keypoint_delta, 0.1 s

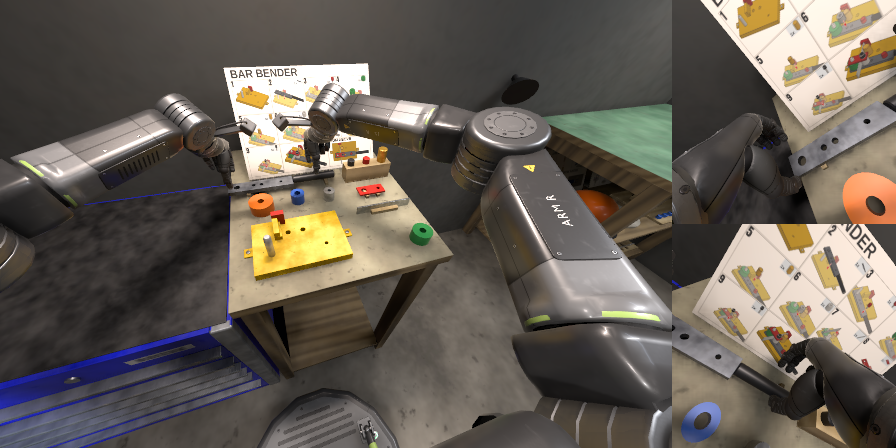R -52 367 581, -1 100 3, -29 -3 96, 44, tips 15 17 124, 24 76 125, 6 76 125, -10 40 66, -21 39 59. L -278 370 512, -1 100 4, 29 4 -96, 58, tips 15 -10 124, 21 -83 126, 4 -84 125, -12 -84 122, -27 -82 111. Base. Head -17 40. Camera 434, 3 73 68, 100 -4 0

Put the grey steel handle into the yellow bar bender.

R500503500500501504502501495t500504500i500497500m500496500r499500500l500500500 L500503501498500503501501494t500496500i500503500m500503500r500503500l499495498 B500500500
